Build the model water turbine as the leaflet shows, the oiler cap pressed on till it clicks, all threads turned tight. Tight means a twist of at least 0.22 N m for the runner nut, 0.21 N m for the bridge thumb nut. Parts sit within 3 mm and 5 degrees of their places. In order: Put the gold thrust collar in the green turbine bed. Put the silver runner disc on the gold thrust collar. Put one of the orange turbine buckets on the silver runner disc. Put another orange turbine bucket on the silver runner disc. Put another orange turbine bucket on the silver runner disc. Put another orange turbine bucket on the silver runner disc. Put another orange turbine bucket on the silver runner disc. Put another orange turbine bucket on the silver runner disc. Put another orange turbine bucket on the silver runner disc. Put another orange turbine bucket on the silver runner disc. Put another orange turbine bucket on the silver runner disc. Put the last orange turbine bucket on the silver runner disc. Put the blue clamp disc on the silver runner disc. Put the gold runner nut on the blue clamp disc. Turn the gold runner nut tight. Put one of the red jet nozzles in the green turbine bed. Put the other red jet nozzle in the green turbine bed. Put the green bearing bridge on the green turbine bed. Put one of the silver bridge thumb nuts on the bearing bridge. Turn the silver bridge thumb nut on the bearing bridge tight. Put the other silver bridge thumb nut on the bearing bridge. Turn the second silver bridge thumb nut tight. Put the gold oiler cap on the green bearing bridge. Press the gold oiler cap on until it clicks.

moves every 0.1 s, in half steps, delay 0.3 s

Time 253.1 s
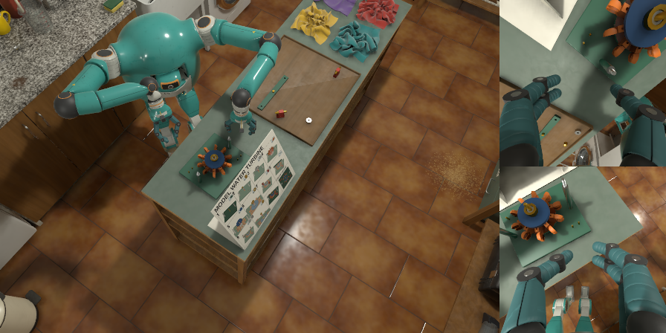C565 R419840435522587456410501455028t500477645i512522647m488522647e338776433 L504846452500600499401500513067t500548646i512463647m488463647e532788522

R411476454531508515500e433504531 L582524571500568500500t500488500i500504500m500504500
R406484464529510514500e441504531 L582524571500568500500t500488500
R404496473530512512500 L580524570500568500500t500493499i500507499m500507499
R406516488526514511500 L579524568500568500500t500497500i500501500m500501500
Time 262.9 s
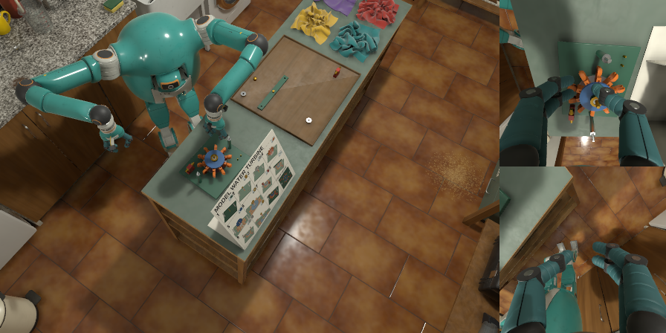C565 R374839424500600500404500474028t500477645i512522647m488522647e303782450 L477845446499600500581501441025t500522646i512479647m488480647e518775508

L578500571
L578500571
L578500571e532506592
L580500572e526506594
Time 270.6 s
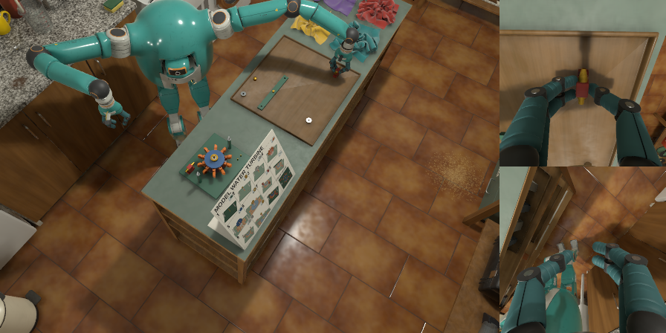C565 R368839452500600500400500490028t500477645i512522647m488522647e303782490 L625867555501600501580500441013t500514645i512485647m488484646e556791578

L414470453500548500500
L406482450500552500500
L403490446500554502500
L403492444500554502500
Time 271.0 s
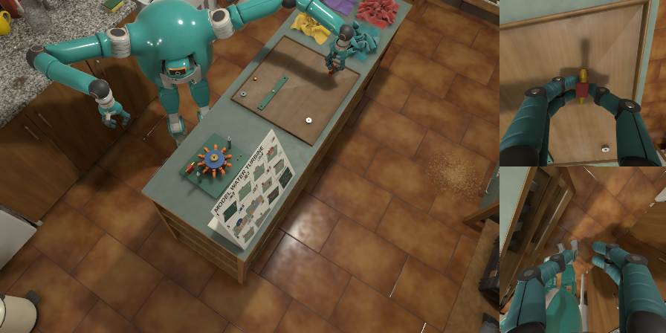C565 R368839452500600500400500490028t500477645i512522647m488522647e303782490 L612859548502600501563500423012t500514645i512485647m488484646e552788591

L407494443500554502500
L408494439500556502500e502504498
L410492437500556502500e507508487
L412492435500554502500
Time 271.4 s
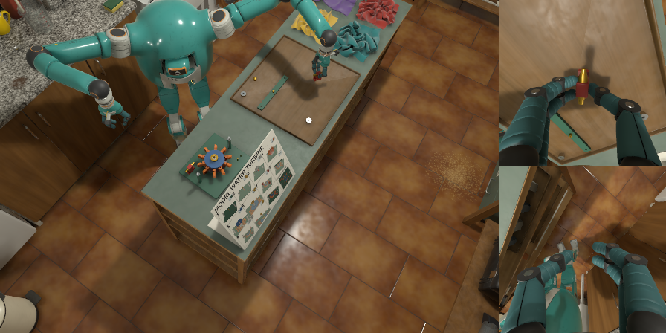C565 R368839452500600500400500490028t500477645i512522647m488522647e303782490 L591857535502600500527500404013t500514645i512485647m488484646e550787597

L412494435500554502500
L412494433500554502500
L415492429500556502500
L419492428500556502500
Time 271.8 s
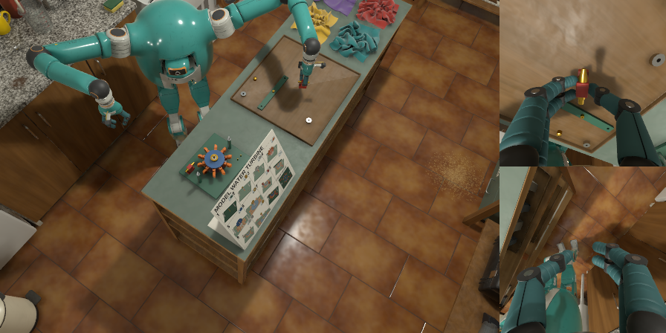C565 R368839452500600500400500490028t500477645i512522647m488522647e303782490 L571855521502600500485500401013t500514645i512485647m488484646e551788592

L421492426500554500500
L423492426500554500500
L423492424500554502500
L423494422500556502500e497488409
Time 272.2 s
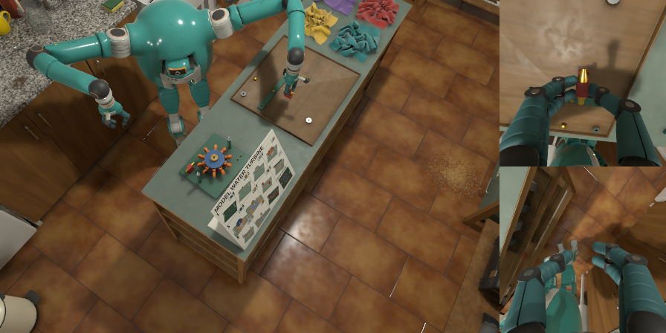C565 R368839452500600500400500490028t500477645i512522647m488522647e303782490 L553854504501600500445501416013t500514645i512485647m488484646e554786579

L428494418500556500500
L430492417500554500500
L430494417500554500500
L432492415500554500500
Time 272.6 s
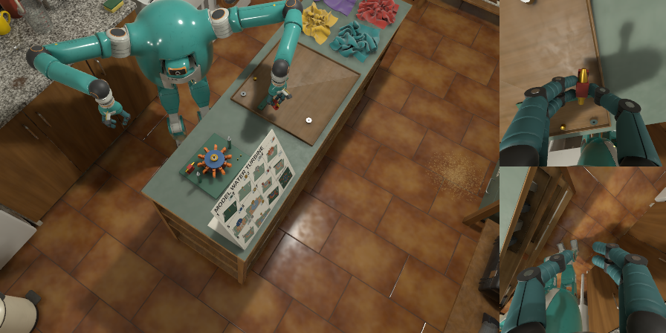C565 R368839452500600500400500490028t500477645i512522647m488522647e303781490 L536852487501600500415501447013t500514645i512485647m488484646e554784559

L434492413500554500500
L436494411498554502500e459498409
L439494409498554502500
L441492408500554500500
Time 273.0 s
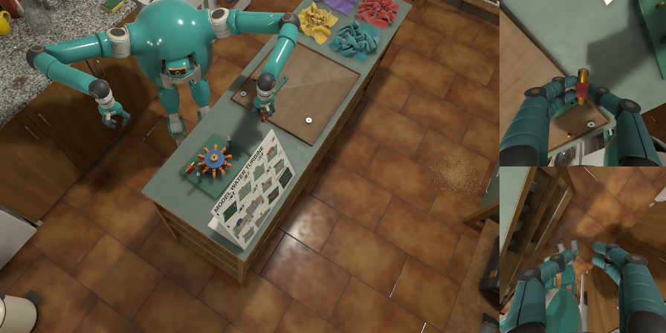C565 R368839452500600500400500490028t500477645i512522647m488522647e303781490 L521851468501600501401501485013t500514645i512485647m488484646e548784537

L443494408500554500500
L445498408498552500500
L447510410498550500500
L452524421498544500500
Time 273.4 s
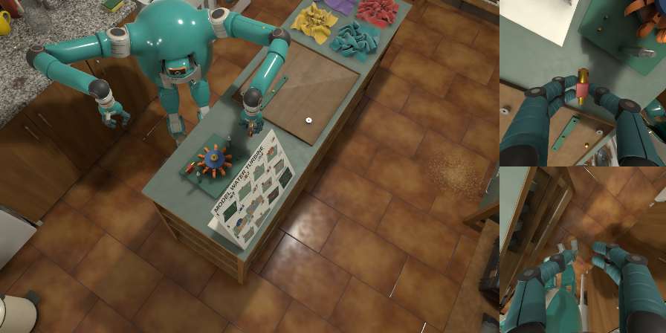C565 R368839452500600500400500490028t500477645i512522647m488522647e303781490 L508849447500600501404500527013t500514645i512485647m488484646e536786516

L469542449498530500500
L488554477498514500500
L501550494
L502534500
